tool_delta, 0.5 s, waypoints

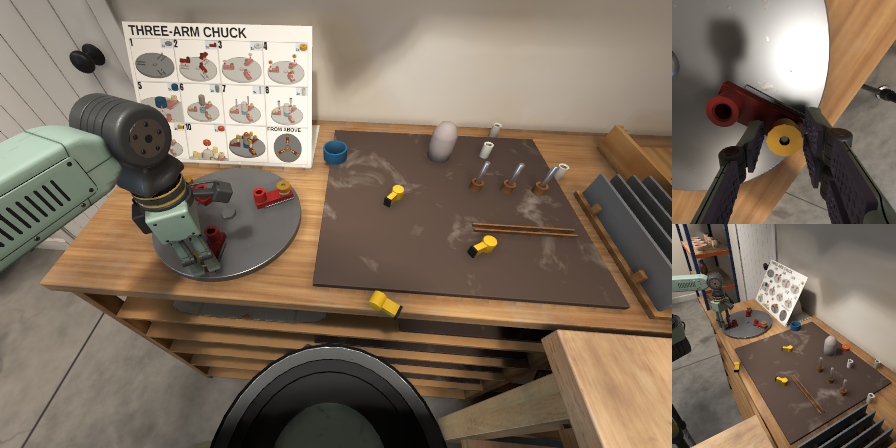R -235 427 279, -1 100 0, 41 0 -91, 36. Camera 1337, 0 78 63, 100 0 0

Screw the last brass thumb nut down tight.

R499500499499500375500
